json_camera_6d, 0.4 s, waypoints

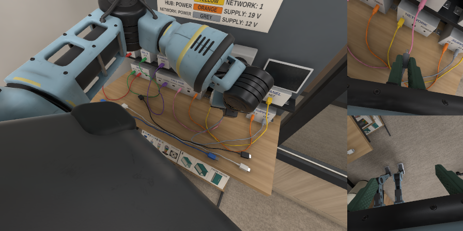R 416 166 127, 0 64 77, 71 54 -45, 110. L 180 -30 489, 15 11 98, 97 19 -17, 12. Base. Head 44 50. Camera 511, 0 -64 -77
{"right": {"position": [0.416, 0.166, 0.127], "rotation": [0.699, -0.548, 0.459, 0.715, 0.536, -0.449], "gripper": 0.110}, "left": {"position": [0.180, -0.030, 0.489], "rotation": [0.209, -0.975, 0.075, 0.966, 0.194, -0.169], "gripper": 0.012}, "base": [0.000, 0.000, 0.000], "head": [0.774, 0.873]}

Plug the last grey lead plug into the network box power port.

{"right": {"position": [0.417, 0.167, 0.127], "rotation": [0.699, -0.547, 0.459, 0.715, 0.536, -0.449], "gripper": 0.110}, "left": {"position": [0.239, 0.023, 0.534], "rotation": [0.394, -0.919, 0.026, 0.874, 0.366, -0.319], "gripper": 0.000}, "base": [0.000, 0.000, 0.000], "head": [0.772, 0.873]}
